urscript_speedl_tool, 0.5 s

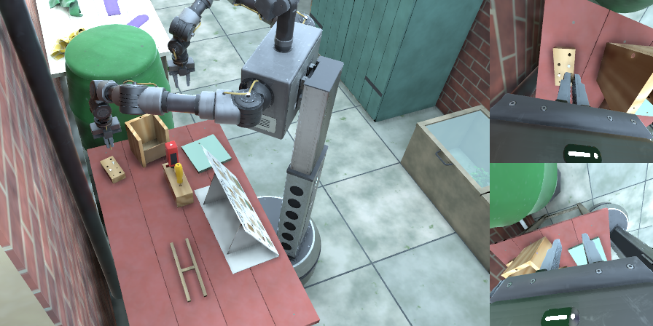R -226 1340 1625, 0 100 0, 95 0 30, 40. L -508 1436 1338, -1 100 0, 90 1 43, 6. Base. Camera 1576, 3 75 66, 100 -4 0

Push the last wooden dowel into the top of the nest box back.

speedl(in_tool([0.000, 0.000, 0.000, 0.00, 0.00, 0.00]), a=5) # right
rq_move(163) # right
speedl(in_tool([0.076, 0.150, -0.168, -0.01, 0.00, 0.67]), a=5) # left
rq_move(255) # left
set_base([0.000, 0.000, 0.000])
